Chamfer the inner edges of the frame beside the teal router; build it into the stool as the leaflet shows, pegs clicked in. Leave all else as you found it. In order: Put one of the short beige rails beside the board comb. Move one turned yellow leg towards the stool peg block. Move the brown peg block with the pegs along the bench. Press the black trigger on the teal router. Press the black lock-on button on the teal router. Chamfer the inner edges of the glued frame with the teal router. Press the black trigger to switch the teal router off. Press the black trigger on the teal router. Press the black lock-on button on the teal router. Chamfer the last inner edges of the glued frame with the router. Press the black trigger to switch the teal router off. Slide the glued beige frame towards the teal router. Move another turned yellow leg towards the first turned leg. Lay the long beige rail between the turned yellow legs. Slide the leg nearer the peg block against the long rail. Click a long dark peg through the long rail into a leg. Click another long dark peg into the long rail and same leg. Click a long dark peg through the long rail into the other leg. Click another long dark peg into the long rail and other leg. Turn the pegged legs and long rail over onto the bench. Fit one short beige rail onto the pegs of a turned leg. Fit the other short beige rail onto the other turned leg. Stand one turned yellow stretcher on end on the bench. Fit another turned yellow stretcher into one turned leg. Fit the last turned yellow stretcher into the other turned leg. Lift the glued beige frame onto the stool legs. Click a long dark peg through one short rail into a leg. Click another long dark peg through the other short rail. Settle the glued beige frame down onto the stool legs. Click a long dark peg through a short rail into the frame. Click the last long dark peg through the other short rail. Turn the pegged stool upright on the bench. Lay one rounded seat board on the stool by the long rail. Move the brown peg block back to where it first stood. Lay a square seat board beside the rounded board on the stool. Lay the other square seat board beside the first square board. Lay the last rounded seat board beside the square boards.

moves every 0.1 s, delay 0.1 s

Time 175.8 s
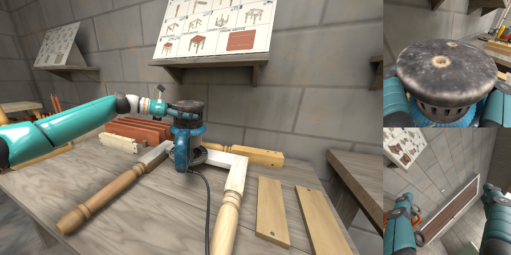C520 R656468192578458547499425434126t500425646i512574647m488574647e560537133 L501530376596520522523497403101t500558645i512441646m488440647e410530298 E546520

Le496496502
Le496496502
Le496496501
Le496496501
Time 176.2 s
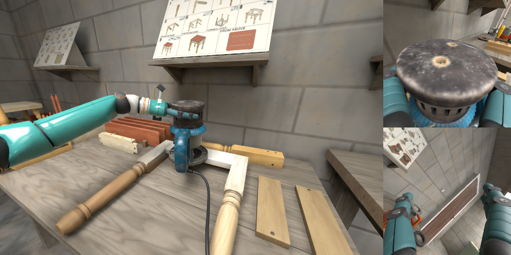C520 R656467192578458547499425434126t500425646i512574647m488574647e560537133 L501530376596520522523497403101t500558645i512441646m488440647e410530298 E546520

Le496496501
Le496496501
L501493498e497496501
L503493498e497496501
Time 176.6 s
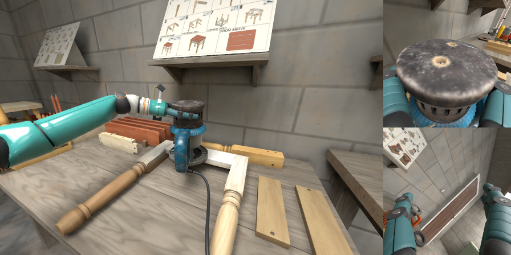C520 R656467192578458547499425434126t500425646i512574647m488574647e560537133 L501530376596520522523497403101t500558645i512441646m488440647e410530298 E546520

L504493497e497497502
L505493496e497497502
L506493496e498497502
L506493497e498497502
